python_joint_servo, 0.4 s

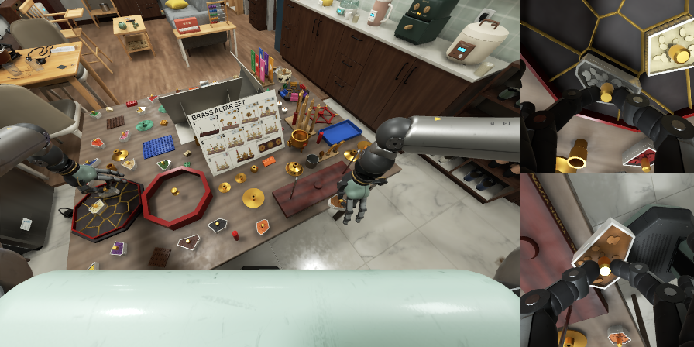R joints 106 59 -126 124 -68 -4 -38, 402 -303 142, -3 -1 -100, -99 -16 3, 8, tips 0 -16 144, 23 77 145, 0 10 147, -23 77 145. L joints 80 61 -114 41 -62 23 26, 493 675 69, 3 -4 -100, -64 77 -5, 8, tips 0 13 144, 23 -79 145, 0 -13 146, -23 -79 145. Torso joints 791. Base. Head 0 56. Camera 126 1 726, 56 0 -83, 0 -100 0
right.servo_j([1.856, 1.025, -2.201, 2.162, -1.190, -0.069, -0.656])
right.gripper.move(0.008)
right.move_thumb(0.000, -0.016, 0.144)
right.move_index(0.023, 0.077, 0.145)
right.move_middle(0.000, 0.010, 0.147)
right.move_ring(-0.023, 0.077, 0.145)
left.servo_j([1.404, 1.060, -1.990, 0.712, -1.089, 0.404, 0.455])
left.gripper.move(0.008)
left.move_thumb(0.000, 0.013, 0.144)
left.move_index(0.023, -0.079, 0.145)
left.move_middle(0.000, -0.013, 0.146)
left.move_ring(-0.023, -0.079, 0.145)
torso.move(0.791)
base.move(0.000, 0.000, 0.000)
head.move(-0.002, 0.972)

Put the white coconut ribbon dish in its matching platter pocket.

right.servo_j([1.857, 1.025, -2.201, 2.163, -1.191, -0.069, -0.655])
right.gripper.move(0.000)
right.move_thumb(0.000, -0.006, 0.140)
right.move_middle(0.000, -0.006, 0.139)
left.servo_j([1.369, 1.043, -1.985, 0.687, -1.061, 0.417, 0.461])
left.gripper.move(0.000)
left.move_thumb(0.000, 0.003, 0.140)
left.move_middle(0.000, 0.003, 0.139)
head.move(0.001, 0.970)
